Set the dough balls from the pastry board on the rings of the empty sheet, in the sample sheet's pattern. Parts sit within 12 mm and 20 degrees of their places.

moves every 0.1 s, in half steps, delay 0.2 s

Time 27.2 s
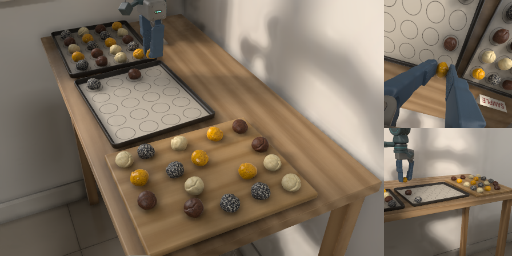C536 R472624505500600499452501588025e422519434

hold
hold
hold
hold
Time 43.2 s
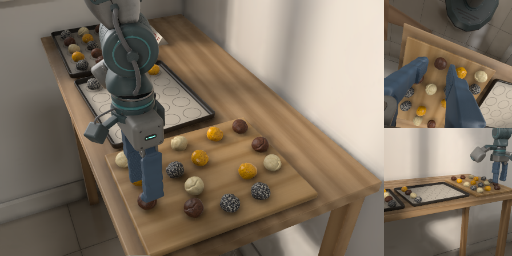C536 R477623381500600500452500588043e443470372

R498500504
hold
hold
hold
R497518501
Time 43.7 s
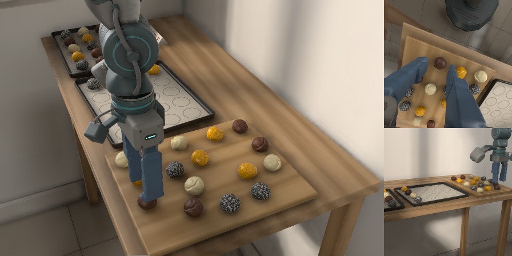C536 R477623382500600500452500588043e443470372

R498540504
R499546502
R500532500
R500516496
R498508495500500500479
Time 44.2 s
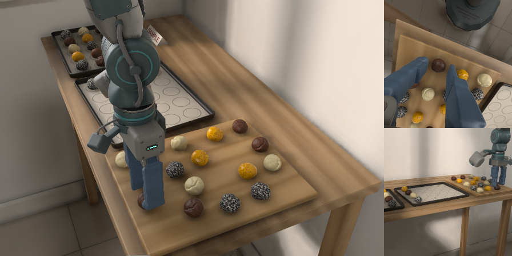C536 R477630382500600500452500588043e447476374

R500502496
hold
hold
hold
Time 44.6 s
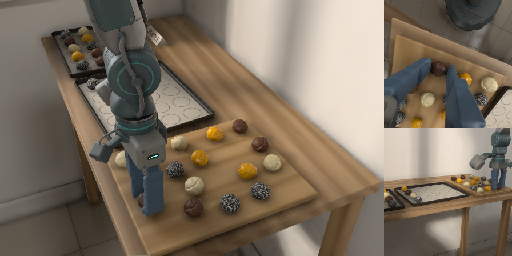C536 R477633381500600500452500588031e448478373

hold
hold
hold
hold
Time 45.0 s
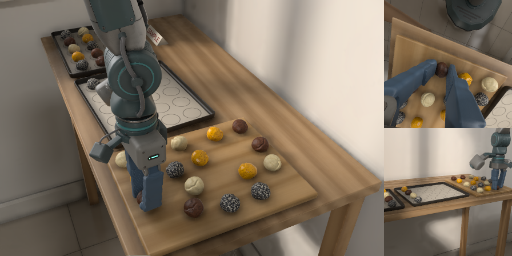C536 R477633381500600500452500588026e448478373

hold
R498470499
R498444505
R491430531
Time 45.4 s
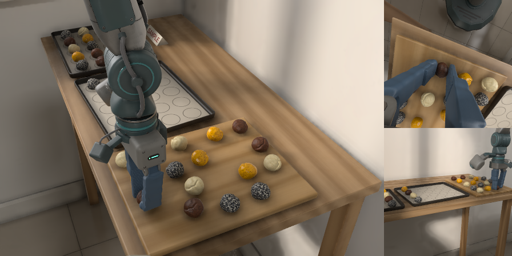C536 R477632381500600500452500588025e448478373

R479438563
R471456592
R466474607
R464490613500500500500
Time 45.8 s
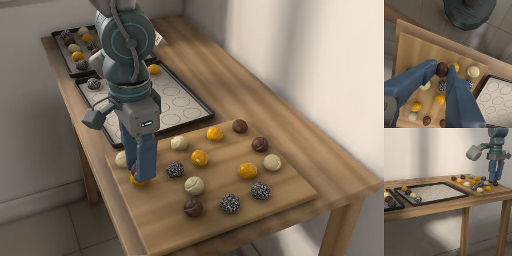C536 R474620389500600500452500588025e441469376

R465494616
R464498613
R466498614
R466498614
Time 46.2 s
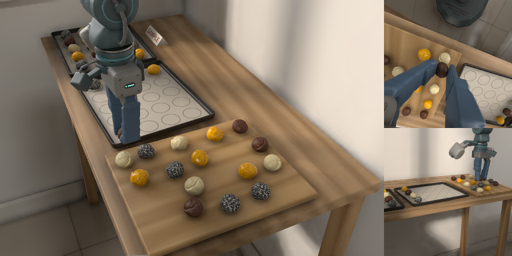C536 R465618411500600499452501588025e433467390

R466498614
R466498614
R466498614
R466500614500500500500
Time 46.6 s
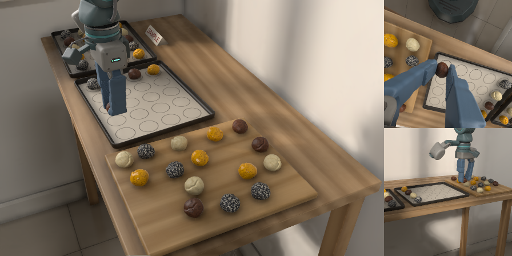C536 R457618434500600499452501588025e425468404

R466502612
R466508612
R468512608
R472524588
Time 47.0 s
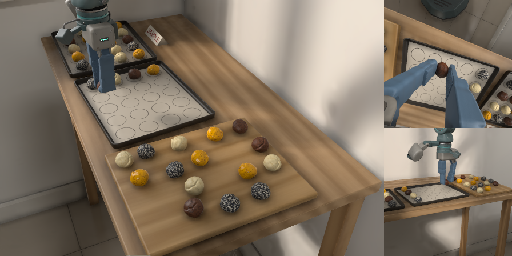C536 R448619456500600499452501588025e417473416

R478532565
R487530534
R495518511
R500506500
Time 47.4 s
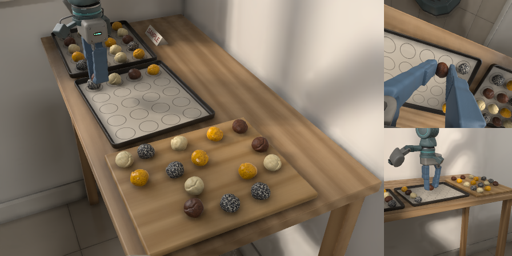C536 R441624473500600499452501588025e412481426

hold
hold
hold
hold
hold
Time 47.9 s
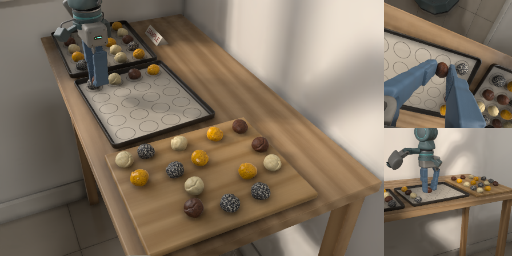C536 R441626474500600499452501588025e412484428

R499496493
hold
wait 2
R498518499
R496538498
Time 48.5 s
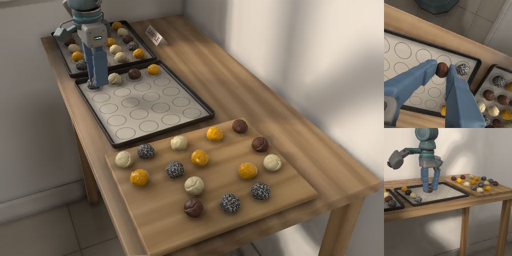C536 R441626473500600500452500588025e412483428

R495544498
R496532498
R499518497
R499508497501500498513
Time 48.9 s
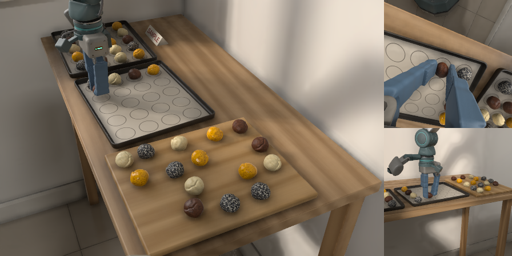C536 R441633473500600499452501588025e413488430

hold
hold
hold
hold
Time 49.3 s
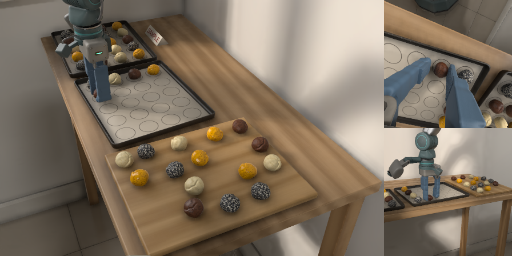C536 R441635473501600500452501588038e413490430

hold
hold
hold
R498470499
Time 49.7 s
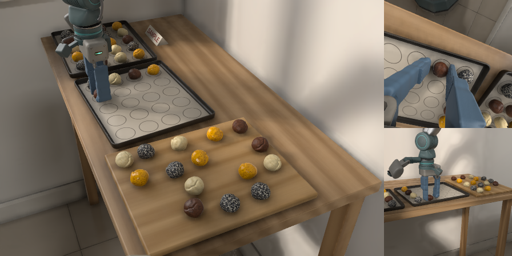C536 R441635473501600500452501588038e413490430

R499442497
R507422475502500501500
R515428445499500502505
R525444417
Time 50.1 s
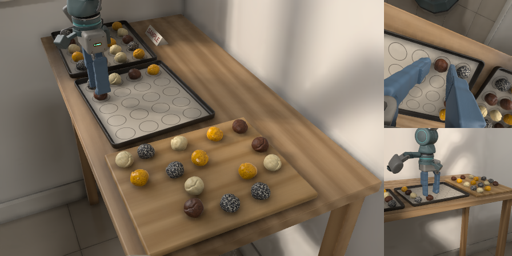C536 R441628473501600500452501588038e412486429

R529464399
R531482389
R531490389500500500500
R531496389
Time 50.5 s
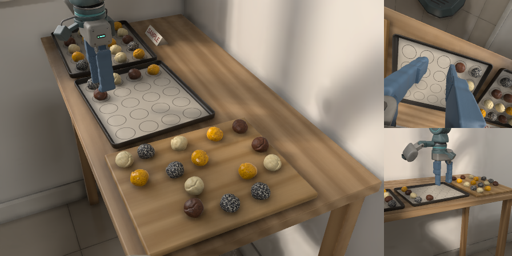C536 R447618457500600500452500588043e415474419

R531496389
R532496387
R532496387
R531498389
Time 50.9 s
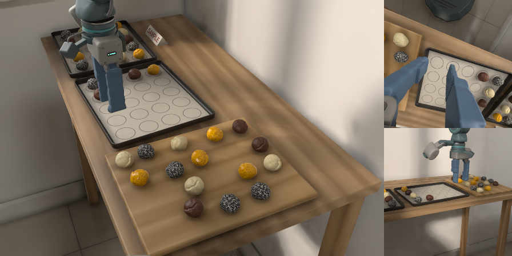C536 R456618435500600500452500588043e423469407

R531500389
R533502390
R530508391
R527514407
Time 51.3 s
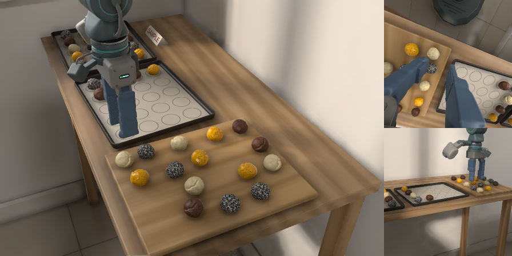C536 R464618414500600500452500588043e431467395

R520520428
R511520459
R504514482
R500506496
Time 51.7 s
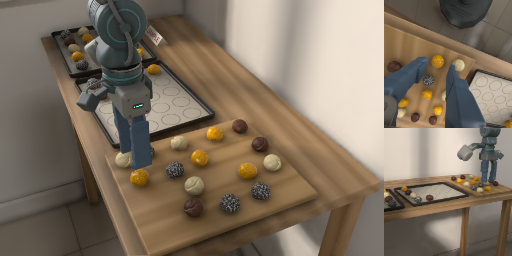C536 R471621397500600500452500588043e438469384

hold
hold
hold
hold
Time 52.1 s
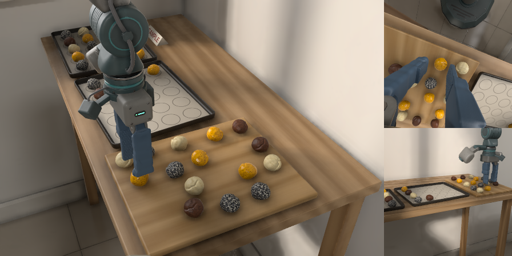C536 R471623396500600500452500588043e440470383

R497498501
R497498503
hold
hold
hold
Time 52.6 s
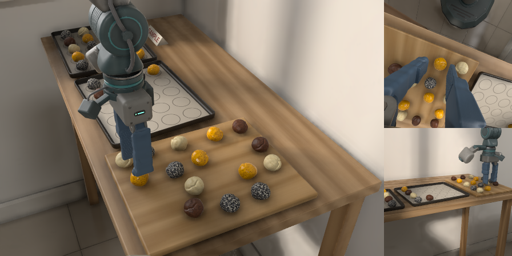C536 R471623396500600500452501588043e440470383

R499520502
R501540503
R501546503
R501532498
R500518496
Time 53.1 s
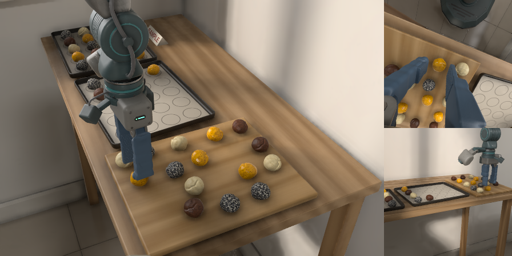C536 R471627397500600499452501588043e442474384

R500508496500500500479
R500502496
hold
hold
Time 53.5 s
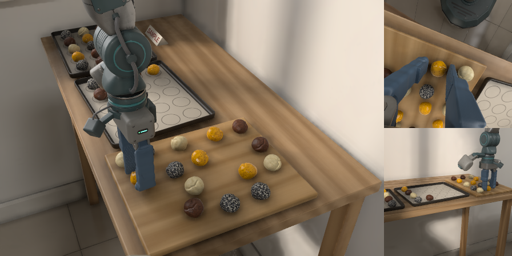C536 R472632396500600499452501588043e444478385

hold
hold
hold
hold
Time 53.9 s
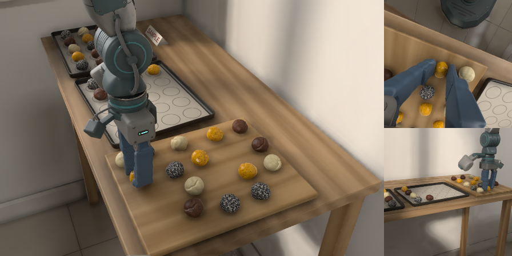C536 R472633396500600499452501588027e444478385

hold
hold
R500470500
R498444505
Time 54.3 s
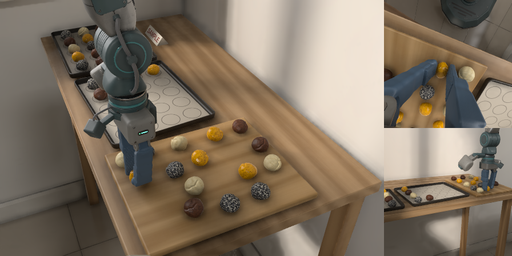C536 R472633396500600499452501588025e444478385

R495430531
R488438562
R487456595500500500500
R484474611
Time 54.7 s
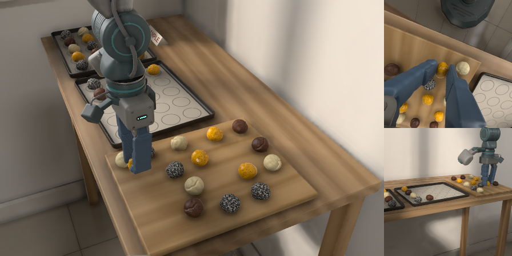C536 R472624398500600500452500588025e440471384

R482490616
R482494616
R483498615
R483498615
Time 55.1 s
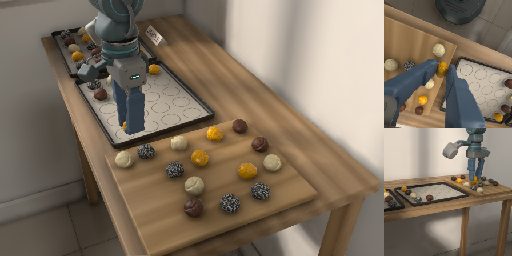C536 R467618418500600499452501588025e431469396

R484498615
R484498617
R484500617
R483502615
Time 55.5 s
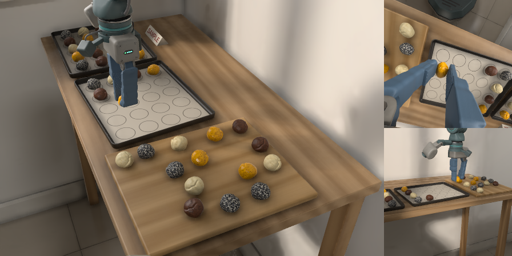C536 R462618442500600499452501588025e425473408

R483506613
R485512609
R486524592
R490532568
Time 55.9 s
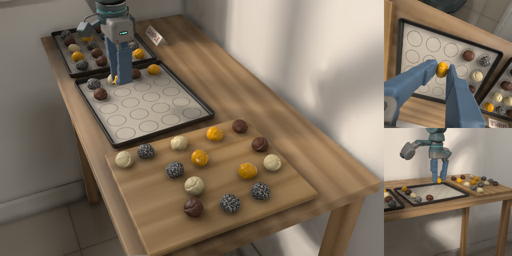C536 R457619465500600499452501588025e419480420

R494528534
R499516513
R500504500
R499500497
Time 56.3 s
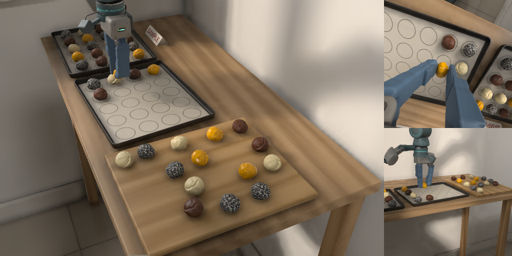C536 R453625480500600499452501588025e417490428

hold
hold
hold
hold
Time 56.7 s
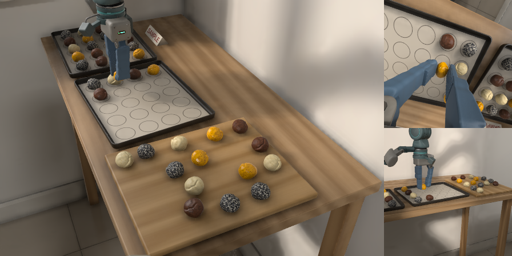C536 R453626480500600500452500588025e417491428

hold
R500496496
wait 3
R499520497
R499540497
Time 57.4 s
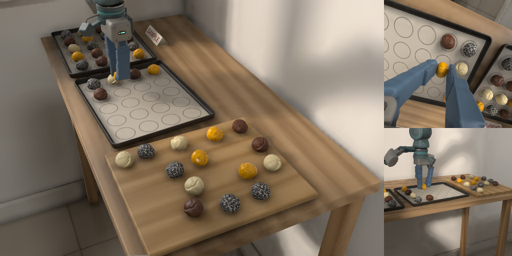C536 R453626480500600500452500588025e417490428

R499546497
R501530498
R499516497
R499508497501500498513
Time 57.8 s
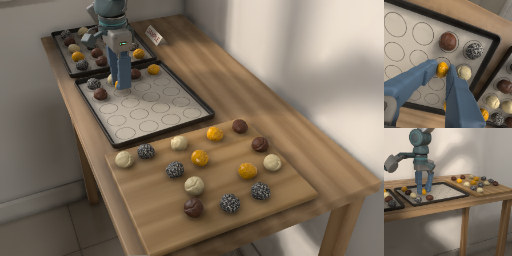C536 R453633480500600500452500588025e418495430

hold
hold
hold
hold
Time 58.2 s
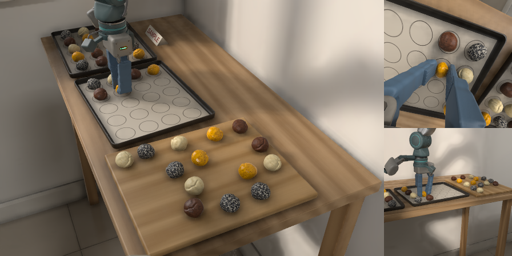C536 R453635480501600500452500588033e418497430

hold
R498470499
R497442497
R503422477
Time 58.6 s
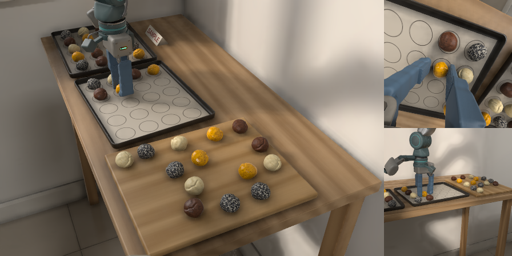C536 R453635480500600500452500588038e418497430

R510428448499500502505
R518444418
R519464401
R520480393
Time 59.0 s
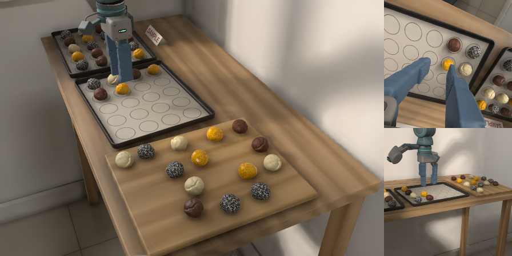C536 R455621474500600500452500588043e418486425

R520488393
R521494391
R521496391
R521498391
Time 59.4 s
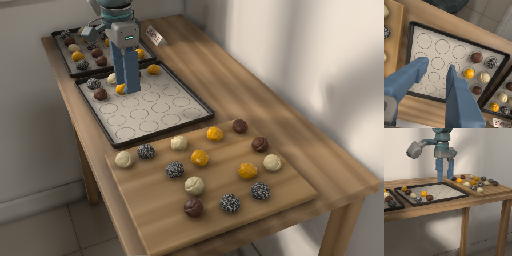C536 R461618454500600500452500588043e423477415

R521498391
R521502391500500500500
R520506395
R518516410
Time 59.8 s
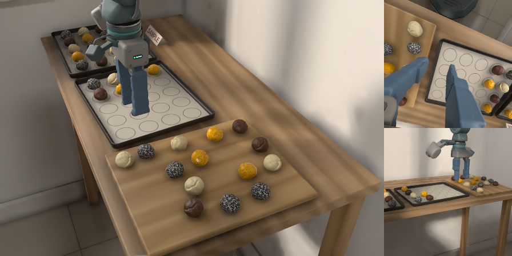C536 R468618432500600500452500588043e429473404

R513520429
R507520459
R502512481
hold
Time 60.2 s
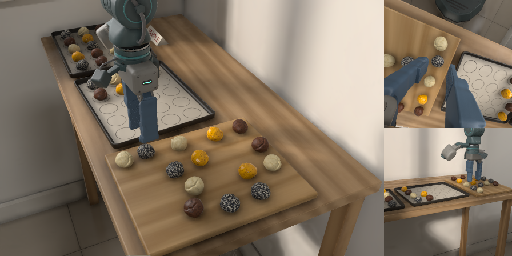C536 R473622416500600500452499588043e435472394

hold
R498498499
hold
hold
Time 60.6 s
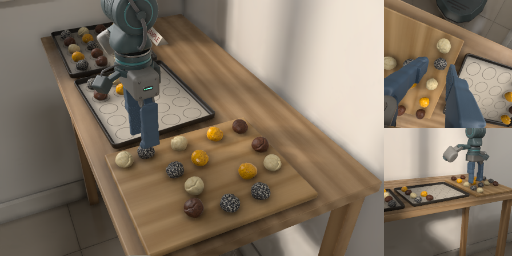C536 R473623415500600500452500588043e437474394

hold
hold
R497498501
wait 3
R502520501
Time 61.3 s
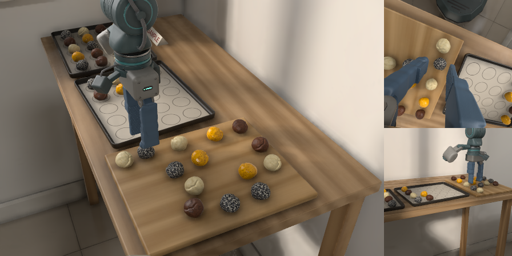C536 R473623415500600500452500588043e437474394

R503542503
R502546501
R499532497
R500516496
R498508495501500498479
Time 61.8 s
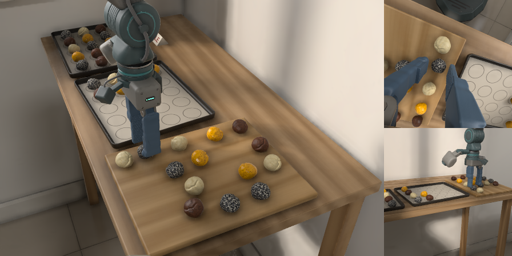C536 R473630416499600500452500588043e440479396

R502500496
R500498496
hold
hold
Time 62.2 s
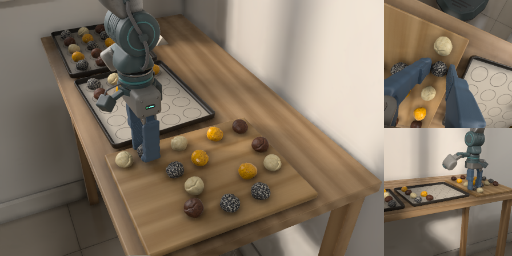C536 R474633415500600500452500588033e441481396

hold
hold
hold
hold
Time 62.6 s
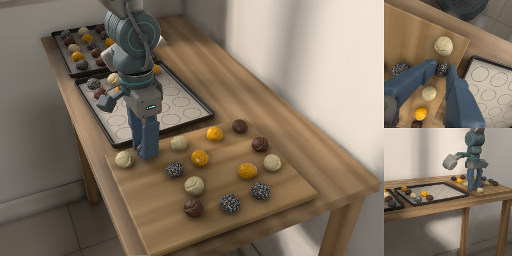C536 R474633415500600500452500588026e441481396

hold
R498470499
R498444504
R498430530
